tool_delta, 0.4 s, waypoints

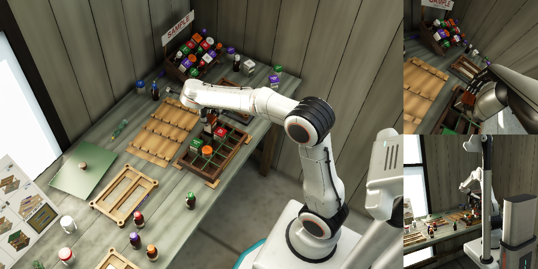R 25 1155 1003, 0 100 0, 54 0 84, 35, tips 22 39 176, 34 95 178, 9 95 178, -14 61 80, -31 59 72. Base. Camera 1288, -1 78 62, 100 1 0

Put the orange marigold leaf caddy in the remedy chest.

R500500505499500500486t501516496i499492498m499492497r500500500l501500500 B500500500
